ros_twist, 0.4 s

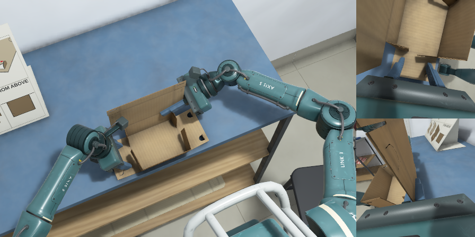R 562 -38 77, 1 93 -37, 100 2 8, 1. L 505 114 21, 0 -39 -92, -100 -2 1, 57. Base. Camera 2 177 1262, 40 -18 -90, -40 -92 1

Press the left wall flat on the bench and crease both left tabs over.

right_twist: {linear: {x: 0.000, y: 0.000, z: 0.000}, angular: {x: 0.00, y: 0.00, z: 0.00}}
right_gripper: {position: 0.000}
left_twist: {linear: {x: 0.001, y: 0.005, z: -0.013}, angular: {x: 0.06, y: 0.00, z: 0.00}}
left_gripper: {position: 0.070}
cmd_vel: {linear: {x: 0.000, y: 0.000}, angular: {z: 0.000}}
